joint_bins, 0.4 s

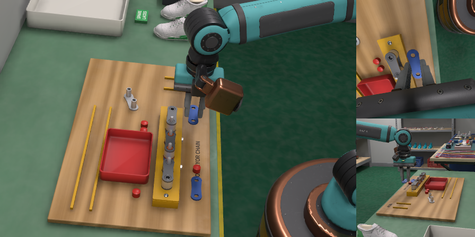R joints 7 -3 105 0 78 -74, 617 -67 85, 0 0 -100, -92 38 0, 21. Camera 1133 929 972, -33 -70 -63, -93 35 10

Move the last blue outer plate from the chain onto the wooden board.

130 128 144 128 113 126 0
